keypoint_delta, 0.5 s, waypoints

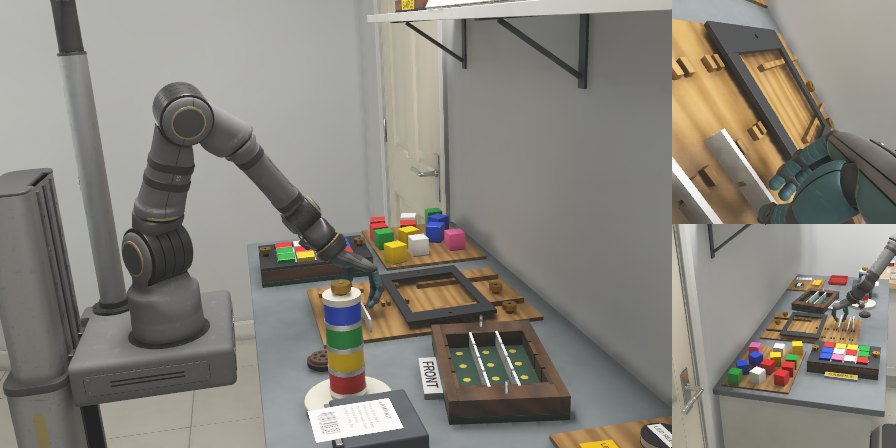R 17 541 1280, 3 98 -20, 99 0 17, 14, tips 13 26 105, 18 53 106, 4 53 106. Base. Camera 1493, -2 28 96, 100 7 0

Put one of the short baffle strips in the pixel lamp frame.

R499509500509500502493500499t500507500i500493500m499494500
